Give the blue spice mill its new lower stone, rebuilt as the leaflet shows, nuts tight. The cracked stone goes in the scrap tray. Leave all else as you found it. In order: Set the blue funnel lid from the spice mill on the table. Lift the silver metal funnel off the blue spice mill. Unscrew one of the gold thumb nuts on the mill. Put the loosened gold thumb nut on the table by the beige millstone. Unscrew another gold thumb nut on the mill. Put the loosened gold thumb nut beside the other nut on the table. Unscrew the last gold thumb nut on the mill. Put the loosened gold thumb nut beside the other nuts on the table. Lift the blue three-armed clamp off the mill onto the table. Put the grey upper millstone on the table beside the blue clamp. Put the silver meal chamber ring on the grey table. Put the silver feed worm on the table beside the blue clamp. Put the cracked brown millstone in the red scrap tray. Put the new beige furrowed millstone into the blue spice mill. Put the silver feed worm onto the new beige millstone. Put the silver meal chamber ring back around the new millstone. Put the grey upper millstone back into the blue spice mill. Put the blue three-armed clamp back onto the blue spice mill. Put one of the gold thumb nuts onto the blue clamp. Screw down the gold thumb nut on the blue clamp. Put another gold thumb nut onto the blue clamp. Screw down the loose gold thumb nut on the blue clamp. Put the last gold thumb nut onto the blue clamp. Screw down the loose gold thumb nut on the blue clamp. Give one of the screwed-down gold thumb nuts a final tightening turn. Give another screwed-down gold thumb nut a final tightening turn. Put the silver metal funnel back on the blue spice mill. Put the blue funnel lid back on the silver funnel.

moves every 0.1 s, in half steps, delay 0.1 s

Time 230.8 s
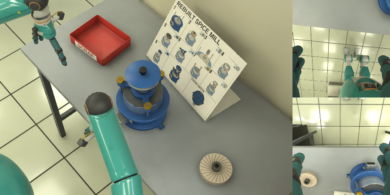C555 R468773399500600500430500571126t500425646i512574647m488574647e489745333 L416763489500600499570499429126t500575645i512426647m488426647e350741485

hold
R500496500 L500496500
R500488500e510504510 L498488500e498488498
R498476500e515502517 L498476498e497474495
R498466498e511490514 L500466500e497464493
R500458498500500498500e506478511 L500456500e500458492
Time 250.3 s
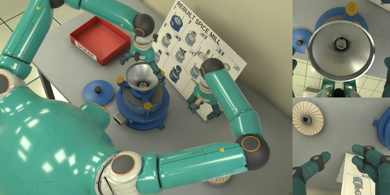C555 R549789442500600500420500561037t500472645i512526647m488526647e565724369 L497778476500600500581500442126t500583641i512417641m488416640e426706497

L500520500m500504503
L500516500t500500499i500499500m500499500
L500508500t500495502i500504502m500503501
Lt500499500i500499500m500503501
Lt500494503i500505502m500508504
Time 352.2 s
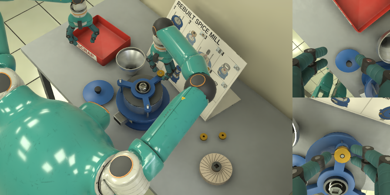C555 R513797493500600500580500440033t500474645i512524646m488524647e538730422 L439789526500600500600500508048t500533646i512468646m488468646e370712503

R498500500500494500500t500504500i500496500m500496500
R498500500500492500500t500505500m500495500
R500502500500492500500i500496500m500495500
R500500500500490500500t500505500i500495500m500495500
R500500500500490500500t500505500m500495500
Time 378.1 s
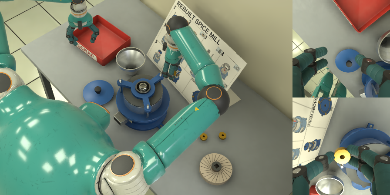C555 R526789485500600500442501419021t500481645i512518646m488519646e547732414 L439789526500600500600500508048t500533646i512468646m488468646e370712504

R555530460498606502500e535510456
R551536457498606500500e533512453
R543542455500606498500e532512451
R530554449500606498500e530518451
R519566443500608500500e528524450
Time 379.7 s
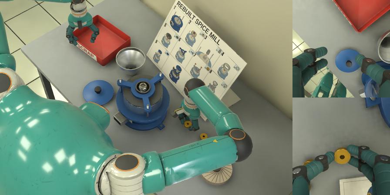C555 R541832456500600500453500588021t500481645i512518646m488519646e563750387 L439789526500600500600500508048t500533646i512468646m488468646e370712504

R500504502
R500508502
R500510500
R500512498
R500512498
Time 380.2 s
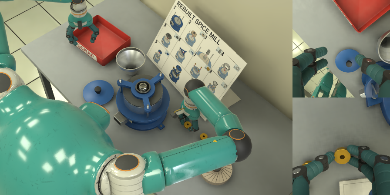C555 R541833456500600500453500588021t500481645i512518646m488519646e563751388 L439789526500600500600500508048t500533646i512468646m488468646e370712504

R500510500
R500508500
R500508500
R500506500
R500500500
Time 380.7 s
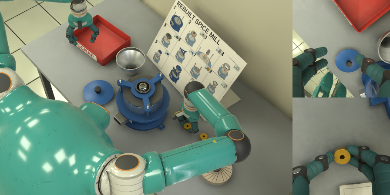C555 R541836456500600500453500588021t500481645i512518646m488519646e563752388 L439789526500600500600500508048t500533646i512468646m488468646e370712504

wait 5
Rt500511496i500492497m500491497
Rt500505499i500496499m500496499
Rt500499500i500501500m500501500
R500496502t500498500i500502500m500502500
R500480500t500497500i500503500m500503500
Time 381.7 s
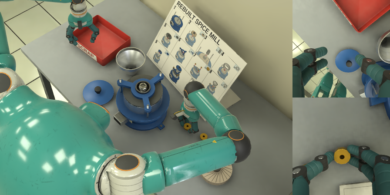C555 R541836456500600500453500588022t500480646i512518647m488519646e563752388 L439789526500600500600500508048t500533646i512468646m488468646e370712504

R500458500t500497500i500504500m500504500
R500436500t500491500i500510500m500509500
R500422500t500483500i500517500m500517500
R500410500t500477500i500524500m500523500
R500400500t500473500i500527500m500527500
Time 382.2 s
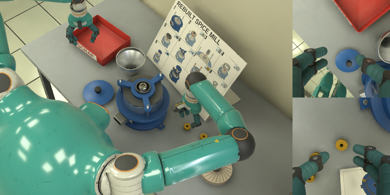C555 R541820456500600500453500588048t500467646i512531647m488532647e564746386 L439789526500600500600500508048t500533646i512468646m488468646e370712504

R500398500t500478500i500523500m500523500e499444494
R500400502
R491400506i500507499
R477408512498498500500
R453428523498496500500
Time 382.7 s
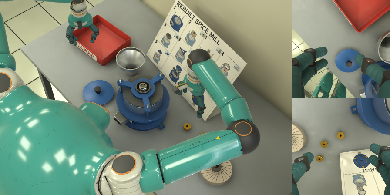C555 R540792456500600500453500588099t500441646i512557647m488558647e564732384 L439789526500600500600500508048t500533646i512468646m488468646e370712503

R428456533500494500500
R415478541500492500500e469484563
R410494544500492500500e464488570
R408500543500494500500
R408504543500494500500
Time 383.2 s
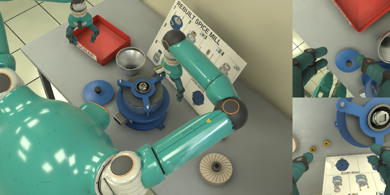C555 R521783465500600500448500585100t500441646i512558646m488558647e556726399 L439789526500600500600500508048t500533646i512468646m488468646e370712503

R410504542502494500500
R417510539500494500500
R444524526500496500500
R473536511
R493528503
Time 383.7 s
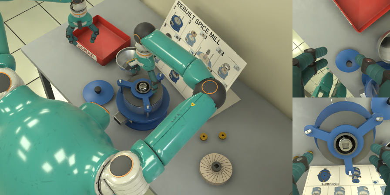C555 R498787476501600499443501582100t500441646i512558646m488558647e544728416 L439789526500600500600500508048t500533646i512468646m488468646e370712504

hold
hold
hold
R497522506500498500500e497506504
R494542509e494516509
